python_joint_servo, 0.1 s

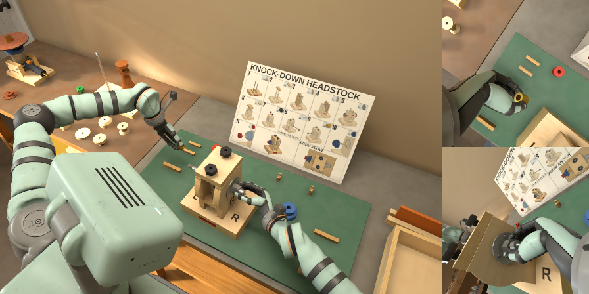R joints 44 55 -52 119 -140 12 -56, 460 -13 146, -11 99 7, 93 13 -34, 20, tips 14 22 104, 21 54 106, 5 56 105. L joints 90 74 -87 90 -91 77 -91, 546 251 115, -3 -78 -62, -19 -60 77, 14, tips 13 -25 104, 20 -53 105, 5 -51 105. Torso joints 240. Base. Camera -18 -256 908, 58 36 -74, 50 -87 -3
right.servo_j([0.776, 0.959, -0.910, 2.069, -2.444, 0.215, -0.978])
right.gripper.move(0.020)
right.move_thumb(0.014, 0.022, 0.104)
right.move_index(0.021, 0.054, 0.106)
right.move_middle(0.005, 0.056, 0.105)
left.servo_j([1.563, 1.296, -1.510, 1.566, -1.581, 1.341, -1.596])
left.gripper.move(0.014)
left.move_thumb(0.013, -0.025, 0.104)
left.move_index(0.020, -0.053, 0.105)
left.move_middle(0.005, -0.051, 0.105)
torso.move(0.240)
base.move(0.000, 0.000, 0.000)

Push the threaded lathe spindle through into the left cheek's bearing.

right.servo_j([0.786, 0.958, -0.919, 2.068, -2.437, 0.212, -0.979])
right.gripper.move(0.005)
right.move_thumb(0.014, 0.038, 0.100)
right.move_index(0.019, 0.046, 0.103)
right.move_middle(0.005, 0.047, 0.102)
left.servo_j([1.409, 1.387, -1.375, 1.664, -1.324, 1.214, -1.665])
left.gripper.move(0.000)
left.move_thumb(0.014, -0.039, 0.100)
left.move_index(0.019, -0.047, 0.103)
left.move_middle(0.005, -0.044, 0.102)
